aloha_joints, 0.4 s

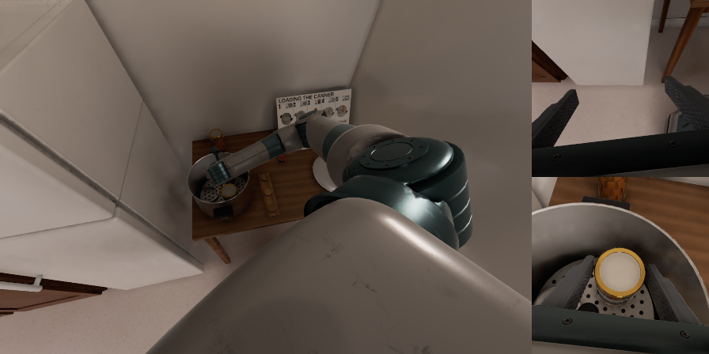R joints 49 40 -88 101 14 -83 -72, 628 -303 891, 53 -36 -77, -55 -83 0, 76. L joints -28 -2 43 130 53 -83 124, 315 374 920, 61 -27 -75, -40 -92 0, 128. Torso joints 922. Base. Head -44 56. Camera 105 -51 1635, 40 -39 -83, -70 -71 0
[-0.488, -0.043, 0.757, 2.269, 0.926, -1.452, 2.166, 1.00, 0.854, 0.693, -1.534, 1.756, 0.239, -1.453, -1.255, 0.60, 0.922, 0.000, 0.000, 0.000, -0.775, 0.974]

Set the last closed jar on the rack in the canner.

[-0.487, -0.043, 0.757, 2.268, 0.925, -1.451, 2.166, 1.00, 0.866, 0.703, -1.527, 1.781, 0.254, -1.471, -1.264, 0.64, 0.922, 0.000, 0.000, 0.000, -0.774, 0.974]
